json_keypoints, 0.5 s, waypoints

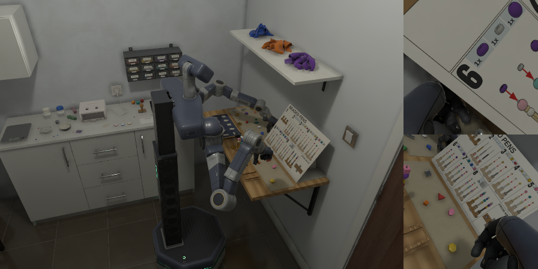R 320 -291 1066, 0 0 -100, 87 49 0, 13, tips 17 27 106, 18 66 108, 6 43 74, -10 40 66, -21 39 59. L 655 155 881, 0 0 -100, -94 34 0, 10, tips 17 -29 106, 17 -65 108, 6 -43 74, -10 -40 66, -21 -39 60. Base. Camera -297 -1358 2062, 23 79 -57, 96 -28 0
{"right": {"points": [320.2, -291.3, 1186.4, 306.0, -299.1, 1066.4, 334.6, -282.8, 1066.5], "thumb": [17.0, 26.8, 106.3], "index": [17.5, 66.4, 107.6], "middle": [6.2, 43.2, 73.9], "ring": [-9.7, 40.3, 65.8], "little": [-21.4, 39.4, 59.2]}, "left": {"points": [655.3, 155.3, 1000.9, 641.2, 160.2, 880.9, 669.3, 150.0, 880.9], "thumb": [17.4, -29.3, 106.2], "index": [17.5, -65.3, 108.0], "middle": [6.4, -43.2, 73.9], "ring": [-9.8, -40.4, 65.9], "little": [-21.3, -39.2, 59.5]}, "base": [0.0, 0.0, 0.000]}

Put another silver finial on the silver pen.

{"right": {"points": [320.2, -291.1, 1186.5, 305.9, -299.0, 1066.5, 334.6, -282.7, 1066.5], "index": [17.5, 66.3, 107.5], "middle": [6.2, 43.6, 73.4], "ring": [-9.7, 40.3, 65.9], "little": [-21.2, 39.5, 59.3]}, "left": {"points": [654.7, 154.1, 982.0, 640.6, 158.9, 862.0, 668.8, 148.7, 862.0], "thumb": [17.4, -29.1, 106.3], "index": [17.4, -65.4, 108.1], "middle": [6.4, -43.2, 74.0], "ring": [-9.8, -40.3, 66.0], "little": [-21.0, -39.5, 60.0]}}
